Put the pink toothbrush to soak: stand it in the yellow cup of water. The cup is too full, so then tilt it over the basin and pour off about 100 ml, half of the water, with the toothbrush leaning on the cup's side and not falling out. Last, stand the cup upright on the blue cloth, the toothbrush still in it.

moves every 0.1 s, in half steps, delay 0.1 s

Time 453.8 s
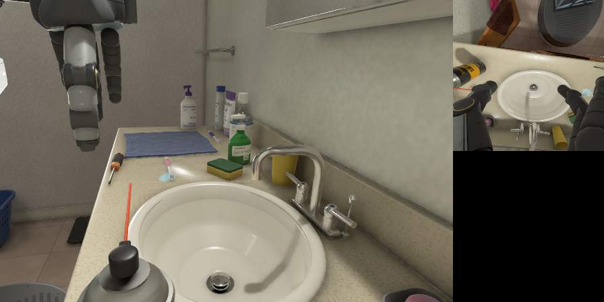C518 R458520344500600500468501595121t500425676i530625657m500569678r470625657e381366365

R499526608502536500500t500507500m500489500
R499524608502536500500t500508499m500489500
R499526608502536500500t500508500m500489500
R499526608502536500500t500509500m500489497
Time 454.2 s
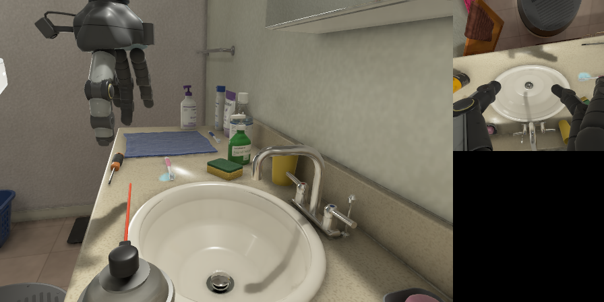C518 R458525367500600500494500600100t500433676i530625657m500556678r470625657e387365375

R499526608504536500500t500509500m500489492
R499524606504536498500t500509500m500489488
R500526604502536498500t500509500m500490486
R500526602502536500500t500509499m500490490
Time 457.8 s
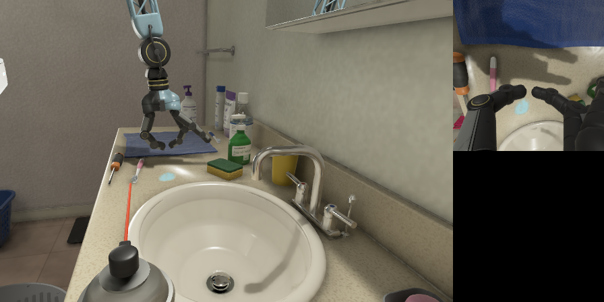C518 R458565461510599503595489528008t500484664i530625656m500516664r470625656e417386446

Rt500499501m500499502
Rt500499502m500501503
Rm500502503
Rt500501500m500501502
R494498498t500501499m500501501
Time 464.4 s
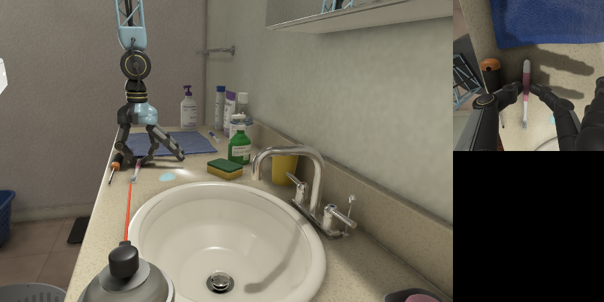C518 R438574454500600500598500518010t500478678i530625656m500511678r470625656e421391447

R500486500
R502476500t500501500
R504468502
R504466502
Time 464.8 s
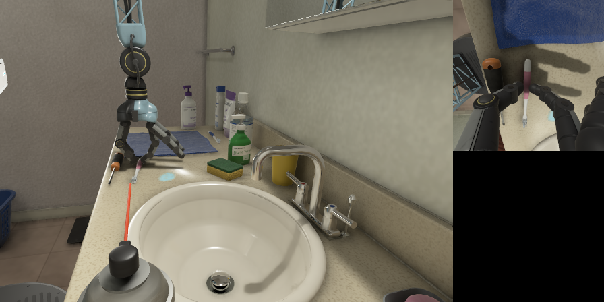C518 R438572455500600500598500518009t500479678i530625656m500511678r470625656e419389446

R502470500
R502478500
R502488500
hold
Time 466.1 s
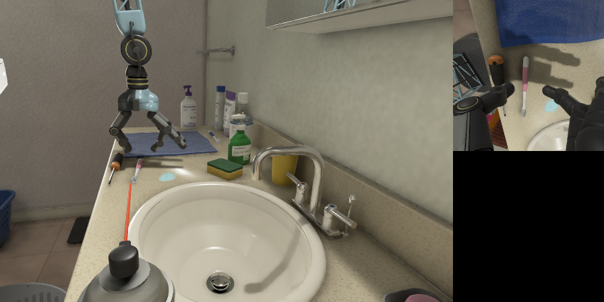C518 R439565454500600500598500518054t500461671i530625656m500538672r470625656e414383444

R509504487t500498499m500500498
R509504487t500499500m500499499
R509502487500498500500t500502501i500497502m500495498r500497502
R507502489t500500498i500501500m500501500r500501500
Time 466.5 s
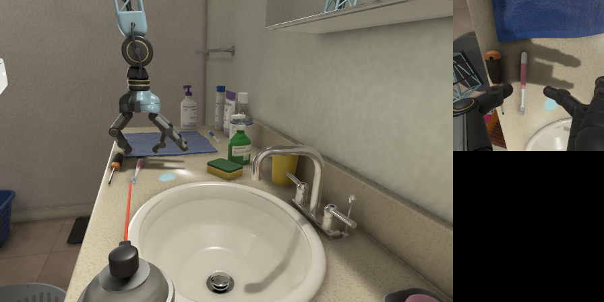C518 R441566452500600500598500518058t500458668i530624657m500539668r470624657e416384442

R507502491m500502500
R504502494
R502500496t500500499
hold
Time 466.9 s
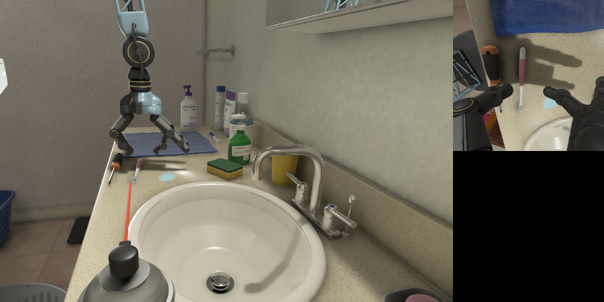C518 R443566450500600500598500519057t500458666i530625657m500539668r470625657e417384441

hold
hold
R500504502
R502508504
R501514510
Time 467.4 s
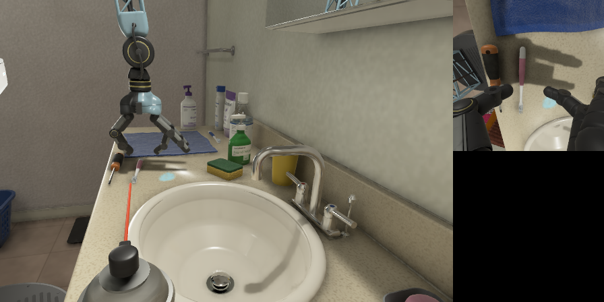C518 R443566450500600500598500519058t500459665i530625657m500539668r470625657e417385441

R501522514
R499528514
R499530512
R500530506
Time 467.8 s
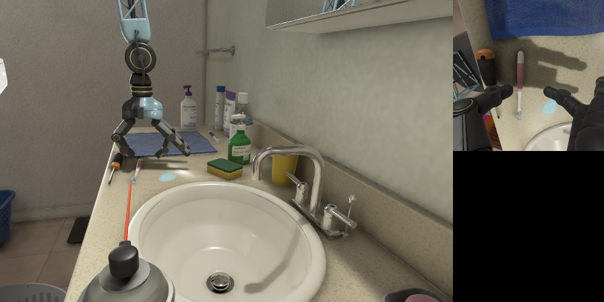C518 R443570452500600500598500519058t500459665i530625657m500539668r470625657e420388444

R504526502
R508520503
R514514503
R520508504
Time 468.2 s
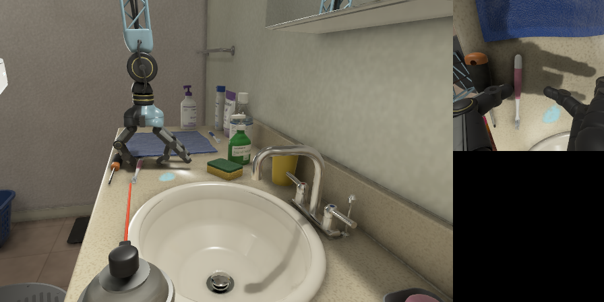C518 R443576453500600500598500519058t500459665i530625657m500539668r470625657e424393446

R524504504
R522500504
R518500503
R512500503
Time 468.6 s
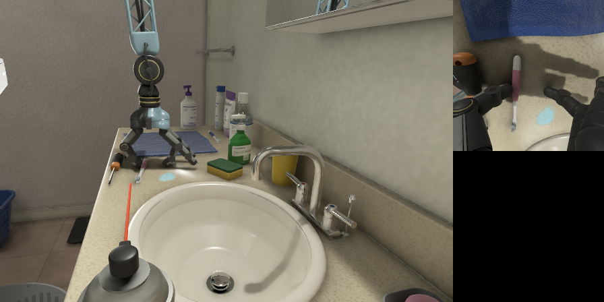C518 R448577454500600500598500519058t500459665i530625657m500539668r470625657e426395446

R508500503
hold
R502500500
hold
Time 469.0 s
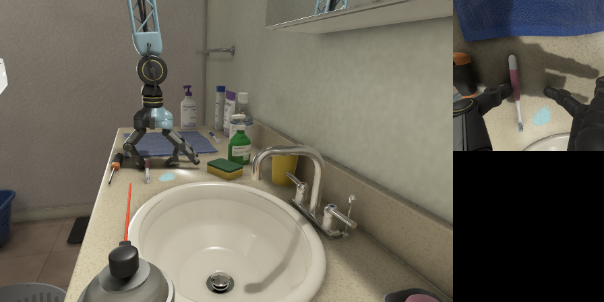C518 R450577454500600500598500519058t500459665i530625657m500539668r470625657e426395446

hold
hold
R496500502500498498500t500500499m500500499
R492498501500494496500t500504494m500496494
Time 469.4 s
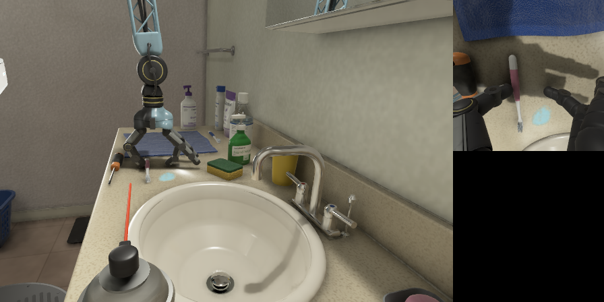C518 R450577454500600500598500519058t500459665i530625657m500539668r470625657e426395446

R486496505503490492500t500507493m500493493
R479496506503488490500t500510494m500491494
R475500506503486490500t500508497m500490497
R479504508503486490500t500506499m500497499
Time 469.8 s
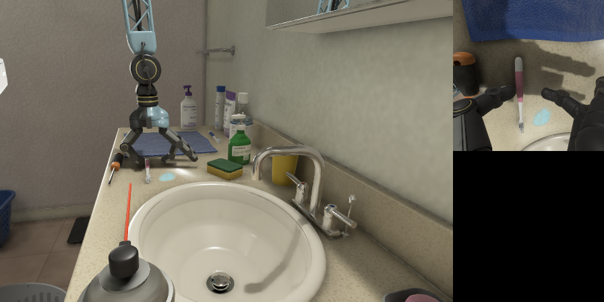C518 R448577455504600501597496524047t500464660i530625657m500534662r470625657e424394447

R486508505503490492500t500504500m500497500
R492512501t500493504i500499501m500498499r500499501
R498512500t500501501i500500501m500498500r500500501
R502510500
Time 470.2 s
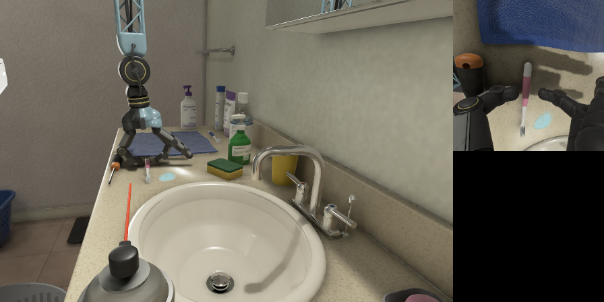C518 R444578456510599504594489532034t500470658i530625657m500527660r470625657e424395449

R502508500t500505499
Rm500499500
Rt500503500i500501499r500501499
hold
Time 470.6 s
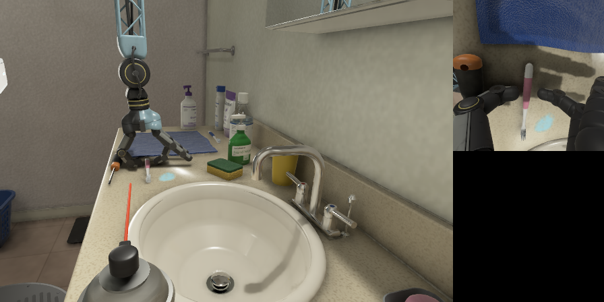C518 R444579456509599503594490531031t500472657i530624658m500526660r470624658e425396449

R502504500
hold
Rt500500501m500498500
Rt500503501m500495500
hold
Rt500503501m500495500
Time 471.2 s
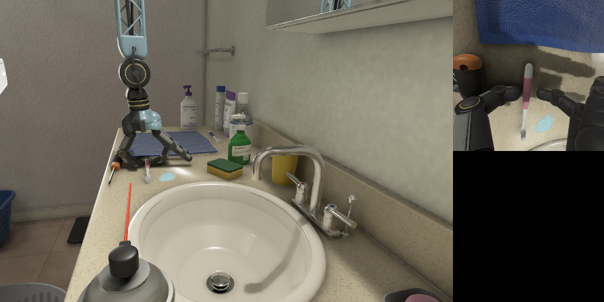C518 R444579456509599503594490531026t500474657i530623658m500524660r470623658e425396449

Rt500503501m500495500
Rm500495500
Rt500503501m500495500
Rt500503501m500495500
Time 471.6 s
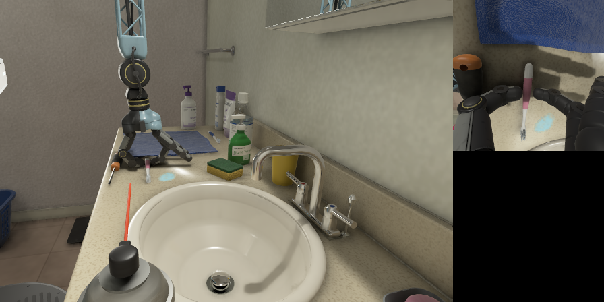C518 R444579456510599503594490531017t500477657i530623658m500517660r470623658e425396449

Rt500503501m500495500
Rt500504500m500495500
Rt500499501m500499500
Rt500500499i500500499m500497498r500500499
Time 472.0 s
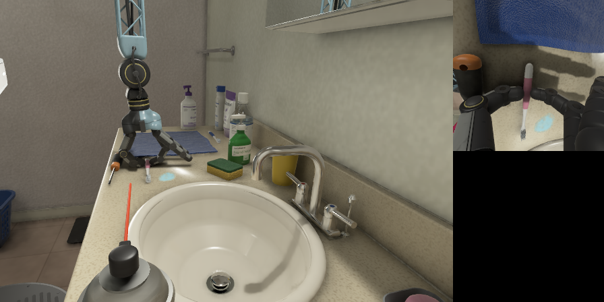C518 R444579456510599503594490531009t500480657i530623658m500513660r470623658e425396449

Rt500501499i500497502m500496497r500497502
Ri500496504r500496504
Rt500503500i500498502m500495498r500498502
Ri500499501r500499501
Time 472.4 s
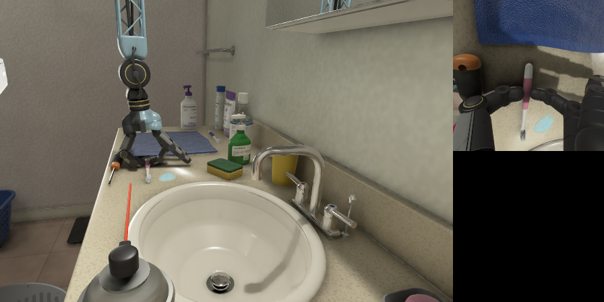C518 R444580456510599504594490531009t500480657i530617663m500512660r470617663e425396449

hold
Ri500498501r500498501
R500498500
R500494500
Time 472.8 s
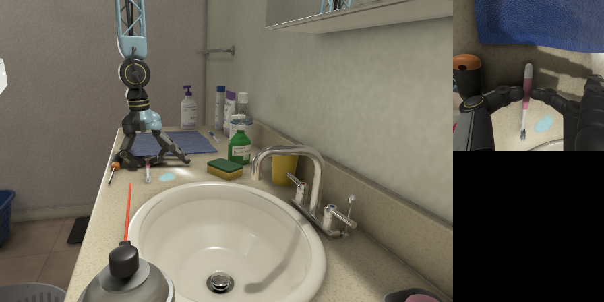C518 R444580456510599504594490531008t500481657i530614666m500512660r470614666e425396449

R500486500
R502476500
R508462499504506496500t500504499i500504497m500494497r500504497
R516452495507512493500i500503498m500493497r500503498
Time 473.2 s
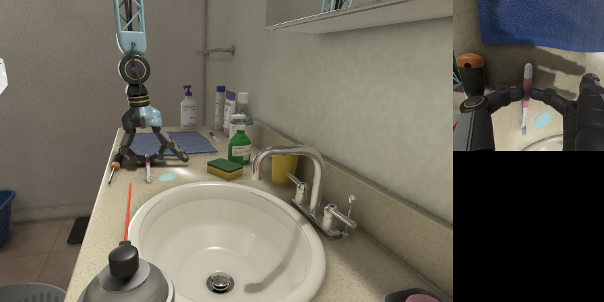C518 R444576457510599504594489531007t500481657i530610669m500511660r470610669e423393448

R527442492513518491500t500505498i500502499m500492496r500502499
R535436491515524487500i500500499m500491495r500500499
R541432487519528485500i500498501r500498501
R541432489519528484500i500496502r500496502
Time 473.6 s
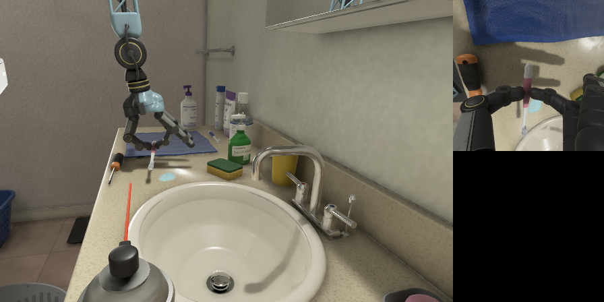C518 R451563455519598510597479515007t500482657i530609669m500511660r470609669e418384437

R543434489521530484500i500492504r500492504
R545436490521530484500
R545438490519530484500i500492504r500492504
R545440490519528484500i500492504r500492504
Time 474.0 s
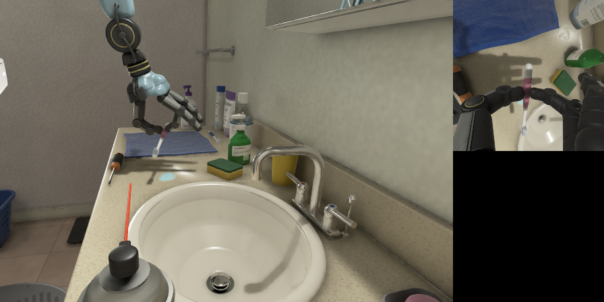C518 R460549453534592519594468491007t500482657i530602673m500511660r470602673e412376421

R547444490521528484500
R551448488521530484500
R557452489519530484500
R559458491520528482500
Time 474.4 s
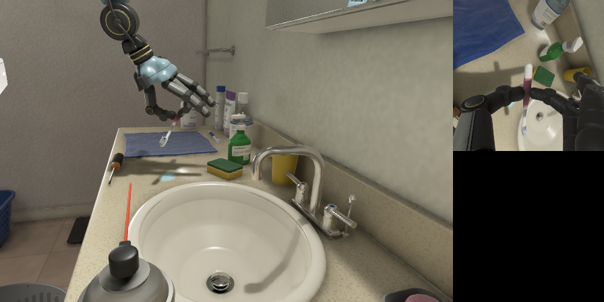C518 R471537451548585523585460466007t500482657i530595676m500511660r470595676e406371411

R561462487520530482500
R563464485522530482500
R567468487519530484500
R569472486519528484500
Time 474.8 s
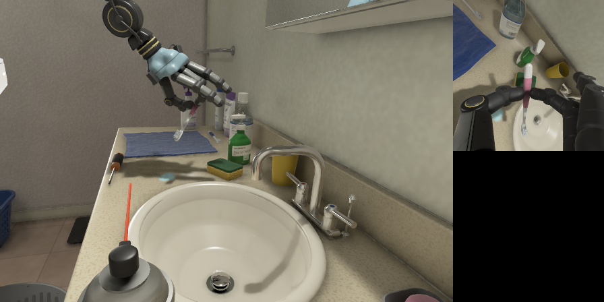C518 R484529448563575522570457443007t500482657i530595676m500511660r470595676e406371406

R574478484520530482500
R576480484520530482500
R575482488520530482500
R577484486520530482500
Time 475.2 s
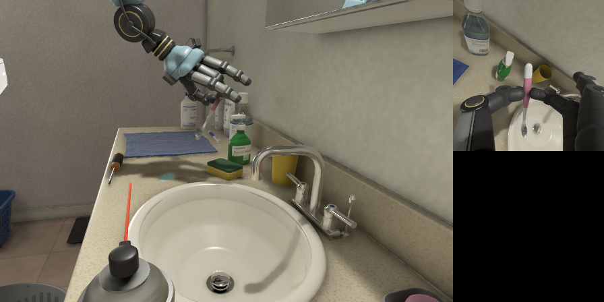C518 R500524445575564517551460424007t500482657i530595676m500511660r470595676e411374404

R580488484519530484500
R584492485519530484500
R585492487520528482500
R585492487518528481500
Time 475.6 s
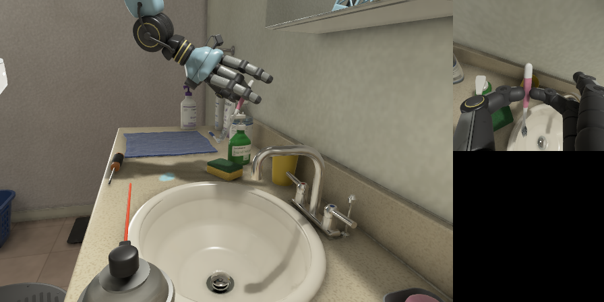C518 R517521441585553508529467410007t500482657i530595676m500511660r470595676e419380403

R585492485518530481500
R585492487520530482500
R583494487519530484500
R581494486519530484500
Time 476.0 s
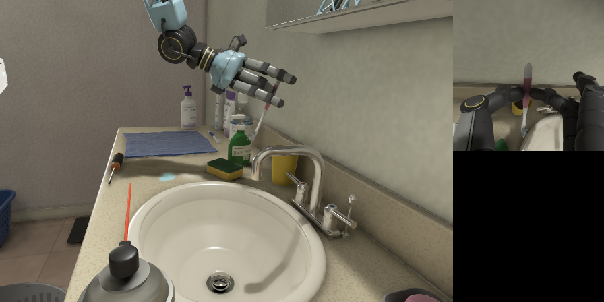C518 R535520438591542496506478403007t500482657i530595676m500511660r470595676e429389404

R571494488515526485500
R559494491513520487500
R541494493509514491500
R524498496506510495500
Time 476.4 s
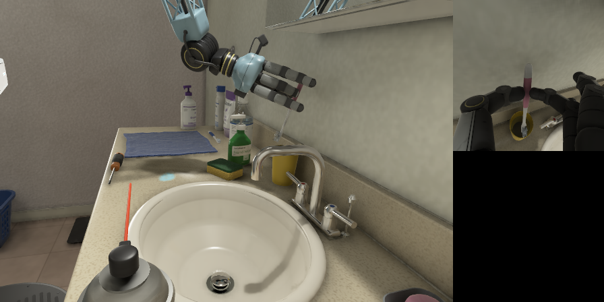C518 R550518435593534484487490401007t500482657i530595676m500511660r470595676e437397406

R512498499
hold
hold
hold
R500502502498502500500
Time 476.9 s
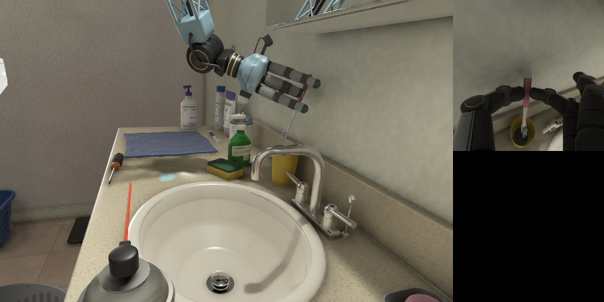C518 R552518434593533482484492402007t500482657i530595676m500511660r470595676e439399406

R500508502496506500500
R502518502494510500500e519522518
R502532502494514500500e526534524
R502554500494512500500e534548523
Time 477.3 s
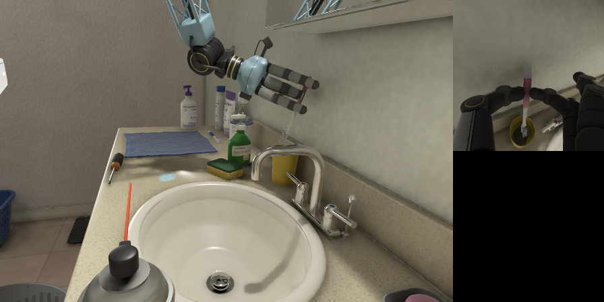C518 R552520435592532478480489403007t500482657i530595676m500511660r470595676e441401408

R502572502
R500578500
R500572498
R498562500
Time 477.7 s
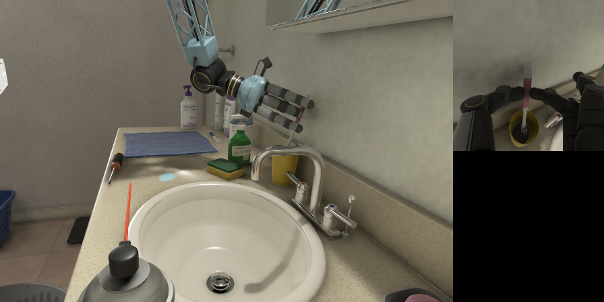C518 R553533435591532472475487404007t500482657i530595676m500511660r470595676e448412412

R500550502
R500534500
R498522500
R498512500
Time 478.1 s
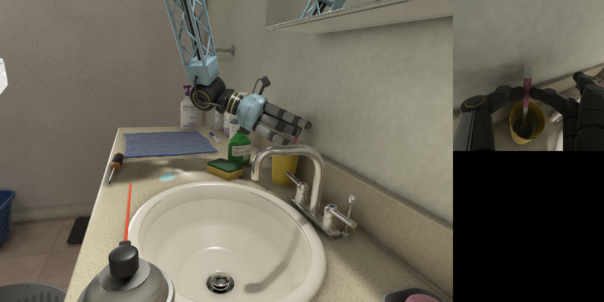C518 R553544434591531472475487404007t500482657i530595676m500511660r470595676e453421413

R500508502
R500504500
hold
hold
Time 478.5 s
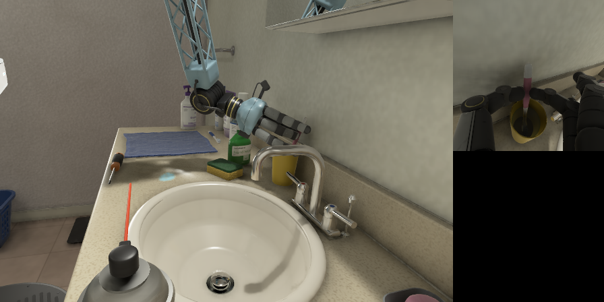C518 R553546435591531472475487404007t500482657i530595676m500511660r470595676e454422414

hold
Rt500503499m500493496
Rt500501500m500497499
Rt500499500m500501500
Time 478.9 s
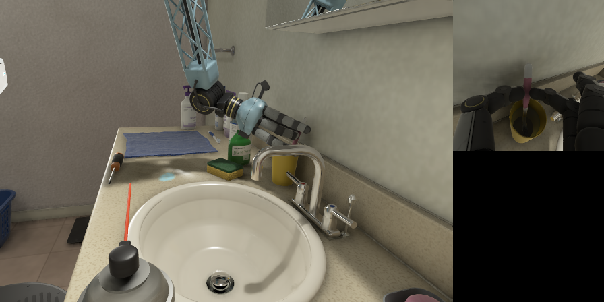C518 R552546434591532472475487404007t500482657i530595676m500511660r470595676e454422414

hold
Rt500499500m500501500
Rt500498500m500501500
Rt500496500i500510495m500505500r500510495
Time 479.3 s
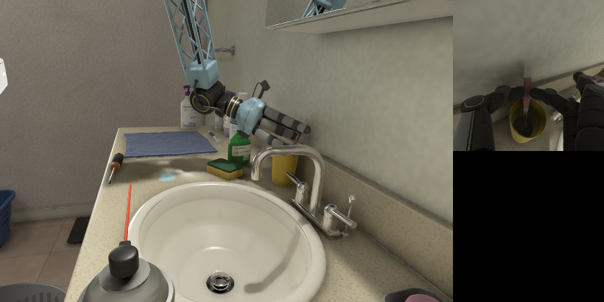C518 R552546434591532472475487404008t500481658i530595676m500512661r470595676e454422414

Rt500493500i500519490m500509499r500519490
Rt500491500i500519489m500511499r500519489
Rt500491501i500514490m500511500r500514490
Rt500494500i500510491r500510491
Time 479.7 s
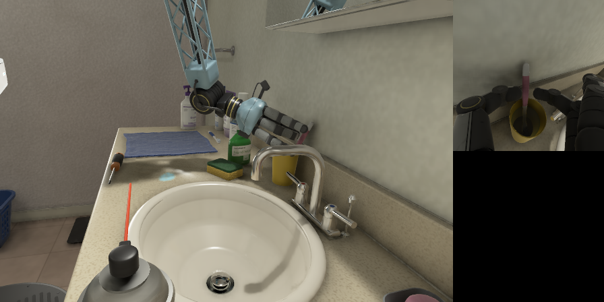C518 R552546434591532472475487404023t500475658i530613667m500520660r470613667e454422414

Rt500498500i500510491r500510491
Ri500510491r500510491
hold
Ri500508493r500508493
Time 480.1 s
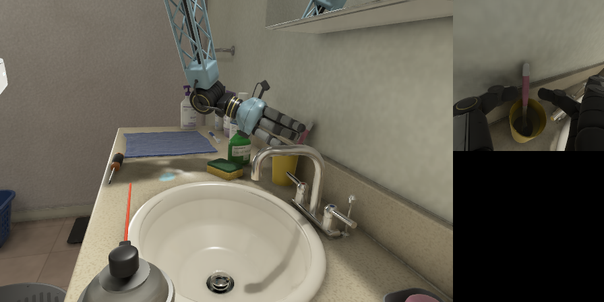C518 R552546434591532472475487404035t500470657i530618663m500527660r470618662e454422414

R492500501i500505496r500505496
R484500503i500505496r500505496
R468498503502500498500i500501499r500501499
R455498504504498498500
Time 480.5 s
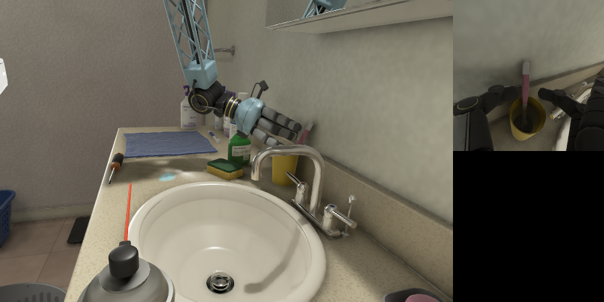C518 R551546435591532472475487404035t500470658i530624657m500528660r470624657e454422414

R438506503506498496500i500501499r500501499
R428516498508498497500i500502498
R428534492510496495500
R435544485510496495500
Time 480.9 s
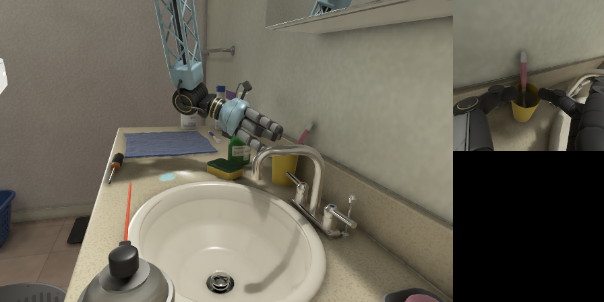C518 R539547435592531475476492403035t500470658i530623659m500528660r470623659e453420413

R447546484508496497500
R457538486506496496500i500503497
R471526492504498496500
R482516495
